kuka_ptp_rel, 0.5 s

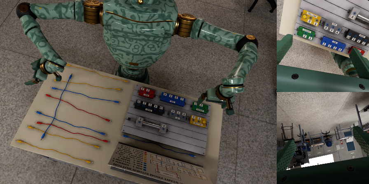R joints 121 80 -136 126 97 -142 9, 345 -538 1067, 5 -82 -57, 100 5 1, 110. L joints 125 65 -106 96 149 -126 75, 445 391 1195, 0 0 -100, 0 -100 0, 110. Torso joints 389. Base. Camera 849 5 2083, -43 4 -90, -10 99 9

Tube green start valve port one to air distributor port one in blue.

R: PTP_REL {A1 0.03, A2 0.22, A3 0.01, A4 0.09, A5 -0.14, A6 0.00, A7 -0.11}
L: PTP_REL {A1 0.12, A2 0.05, A3 -0.02, A4 0.21, A5 0.06, A6 -0.05, A7 0.19}
SET_base({forward 43.8, left 111.7, turn_left -6.16})
